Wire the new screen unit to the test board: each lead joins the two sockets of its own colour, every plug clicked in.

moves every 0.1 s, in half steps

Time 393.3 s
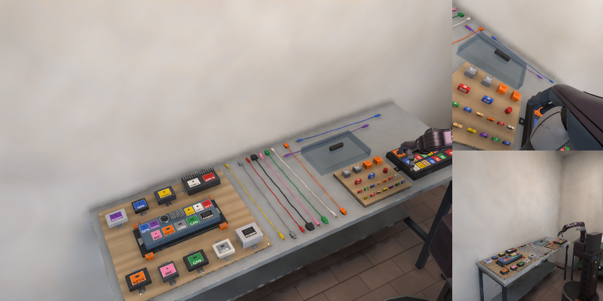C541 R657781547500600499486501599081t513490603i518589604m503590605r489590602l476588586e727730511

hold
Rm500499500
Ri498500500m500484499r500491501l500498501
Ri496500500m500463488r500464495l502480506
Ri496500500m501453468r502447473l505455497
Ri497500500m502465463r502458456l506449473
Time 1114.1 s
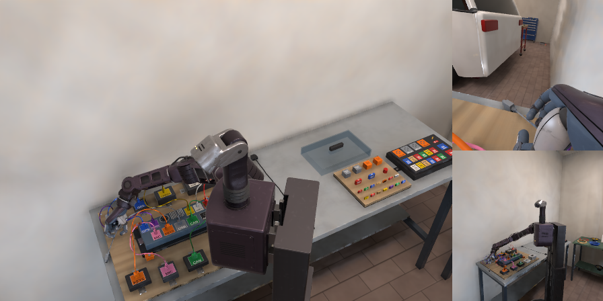C541 R379816498516583446404500471009t515524590i515554592m505537562r491534555l482533550e454756521

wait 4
R502500501
hold
R502500501
hold
hold
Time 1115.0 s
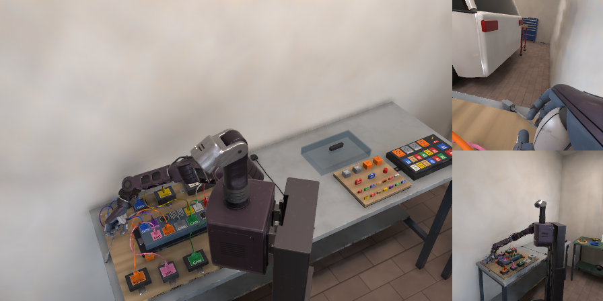C541 R379816498516583446404500471009t515524590i515554592m505537562r491534555l482533550e454756521

R501482498t499495500i499505500
R501462498
R501450498e511468531
R501450498
R501450498
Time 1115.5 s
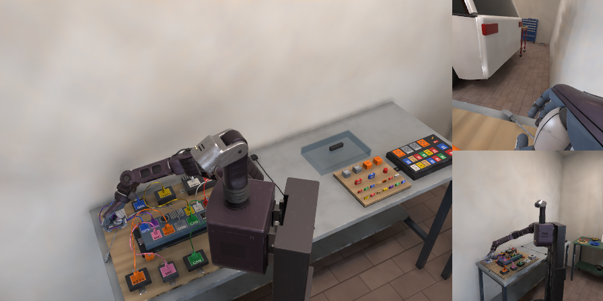C541 R379807498516583446404500471016t514520590i514559592m505537562r491534555l482533550e456751526

R501454498
R501470498
R501488498
hold
hold
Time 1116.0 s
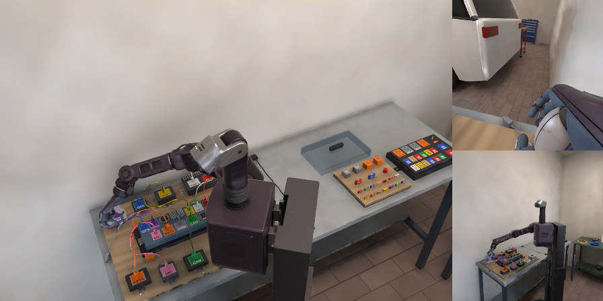C541 R379802498516583446404500471016t514520590i514559592m505537562r491534555l482533550e457748529

R494498492506506496500t500501500i500498500
R487496481509512490500t501504499i501496499m500499499r500500499l500500499
R478494472513516485500t500501500i500499500m500499500r501500500l500499500
R473496466517520480500t500503499i500497499m500500499r500500499l500500499
R472494464519522479500t500499500i500499500m500500501r500500501l500500501
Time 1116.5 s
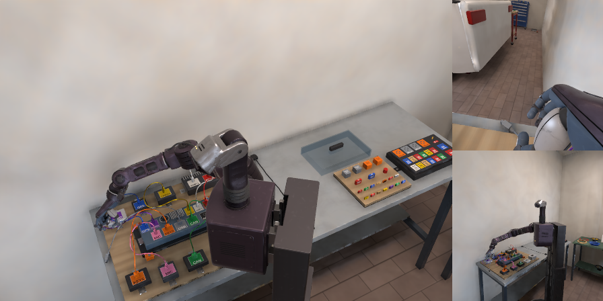C541 R375801493520586453402513483011t514522590i514556591m505537561r492534555l482533549e453744528

R472494464521524480500t500502500i500497499m500500499r500500499l500500499
R472498464521524480500t500499500i500499500m500500501r500500501l500500501
R471506466519524481500t500503499i500497499m500500499r500500499l501500499
R474532471516522482500t501500500i500500501m500500501r500500501l501500501e453490449
R479556474515516486500t500503500i500497500m500500499r500500499l500500499e460512443
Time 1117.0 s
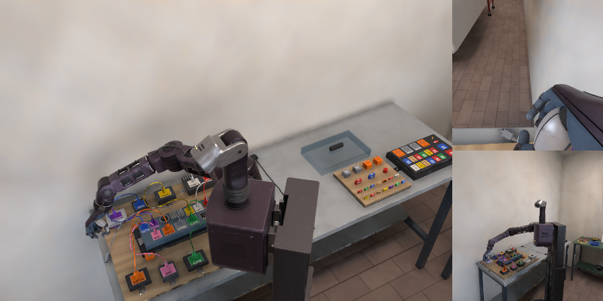C541 R368804486526589462405530505009t514524590i515554591m505536562r492534555l482533550e442737520

R488568486509510492500t500500501i500501501m500500501r500500501l500500501e474526452
R496562492
R501540498
R503518499
hold
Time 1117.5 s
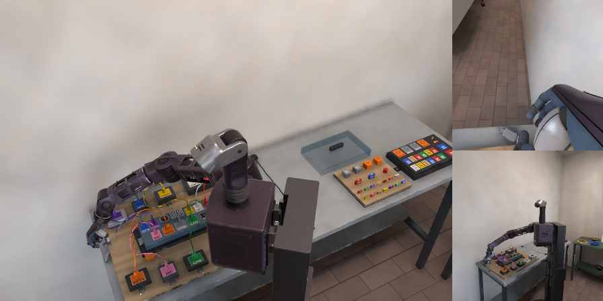C541 R367814485527589463406532509009t514524590i515554592m505536562r492534556l482533550e438743512

hold
hold
R504522493
R509544486503500499500
R514556483
R512550483
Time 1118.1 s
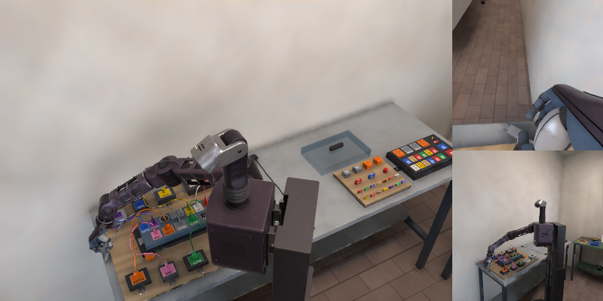C541 R369821483528589464406533509009t514524590i515554592m505536562r492534556l482533550e438746509

R511540485
R509528486
R506516494
R503508497
hold
